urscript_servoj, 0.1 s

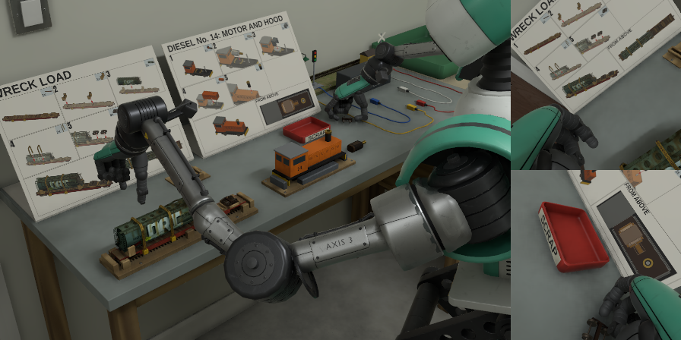R joints 70 82 -82 61 129 -45 -56, 488 -605 0, -1 0 -100, 96 28 -1, 25, tips 16 19 106, 16 74 108, 6 44 74, -10 40 66, -21 39 59. L joints 68 25 -36 77 47 -81 4, 663 147 155, 0 0 -100, -91 41 1, 33, tips 15 -13 124, 15 -79 125, 6 -43 74, -10 -40 66, -22 -40 59. Torso joints 219. Base. Camera -11 977 786, 39 -78 -50, -90 -43 -2
servoj([1.2166, 1.4299, -1.4284, 1.0720, 2.2476, -0.7771, -0.9842]) # right
rq_move(189) # right
set_thumb([0.016, 0.019, 0.106]) # right
set_index([0.016, 0.074, 0.108]) # right
set_middle([0.006, 0.044, 0.074]) # right
set_ring([-0.010, 0.040, 0.066]) # right
set_little([-0.021, 0.039, 0.059]) # right
servoj([1.1933, 0.4322, -0.6278, 1.3517, 0.8163, -1.4091, 0.0744]) # left
rq_move(168) # left
set_thumb([0.015, -0.013, 0.124]) # left
set_index([0.015, -0.079, 0.125]) # left
set_middle([0.006, -0.043, 0.074]) # left
set_ring([-0.010, -0.040, 0.066]) # left
set_little([-0.022, -0.040, 0.059]) # left
set_torso([0.219])
set_base([0.000, 0.000, 0.0000])

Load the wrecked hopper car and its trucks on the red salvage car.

rq_move(201) # right
set_thumb([0.017, 0.023, 0.106]) # right
set_index([0.017, 0.069, 0.108]) # right
set_ring([-0.010, 0.040, 0.065]) # right
set_middle([0.007, -0.043, 0.074]) # left
set_ring([-0.010, -0.040, 0.065]) # left
